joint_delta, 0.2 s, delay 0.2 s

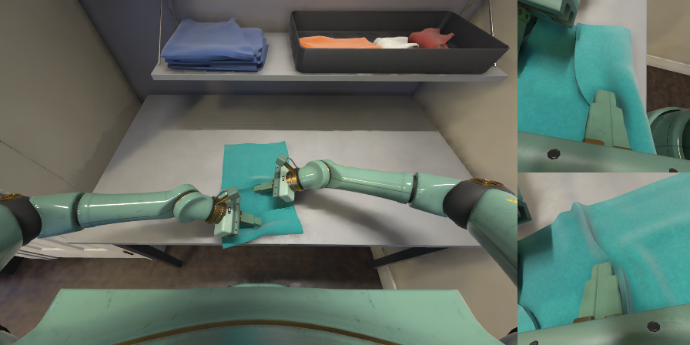R joints 59 35 -90 93 -87 27 -59, 436 1 18, 10 81 -58, 99 -12 0, 0. L joints 54 43 -94 113 -116 29 -37, 323 7 23, 0 -79 -62, -100 0 1, 0. Torso joints 339. Base. Head 0 56. Camera 136 0 563, 56 0 -83, 0 -100 0

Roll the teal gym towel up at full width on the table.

R500478521449527519464500 L500500500499502500499501 B500500500 E501500
